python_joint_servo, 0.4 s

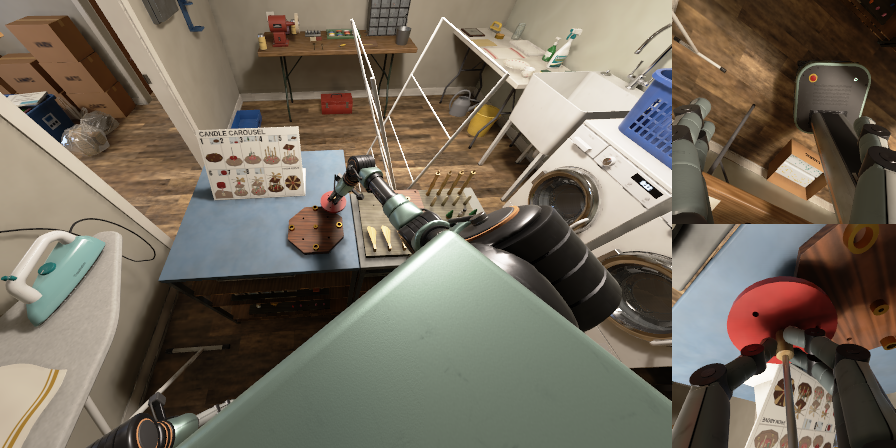R joints 21 27 66 -140 68 55, 603 -418 897, 40 16 -90, -37 93 1, 6, tips 0 -14 145, 12 8 146, -12 11 147. L joints -35 5 138 2 -102 92, 226 256 924, 0 4 -100, -3 -100 -4, 126, tips 0 75 145, 12 -74 147, -12 -74 147. Torso joints 846. Base. Camera 110 -45 1597, 45 -35 -82, -61 -79 0
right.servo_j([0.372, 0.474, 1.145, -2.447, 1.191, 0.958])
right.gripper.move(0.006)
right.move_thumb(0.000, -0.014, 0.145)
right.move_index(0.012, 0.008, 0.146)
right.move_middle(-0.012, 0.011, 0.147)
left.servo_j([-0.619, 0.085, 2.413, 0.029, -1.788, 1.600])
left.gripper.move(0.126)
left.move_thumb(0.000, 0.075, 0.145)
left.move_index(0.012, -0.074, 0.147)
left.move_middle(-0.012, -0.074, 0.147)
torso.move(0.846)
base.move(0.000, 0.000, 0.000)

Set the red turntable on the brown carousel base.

right.servo_j([0.289, 0.375, 1.318, -2.580, 1.255, 1.131])
right.gripper.move(0.000)
right.move_thumb(0.000, -0.006, 0.142)
right.move_index(0.012, 0.004, 0.144)
right.move_middle(-0.012, 0.002, 0.143)
left.servo_j([-0.620, 0.088, 2.413, 0.031, -1.787, 1.602])
base.move(0.000, 0.000, 0.001)
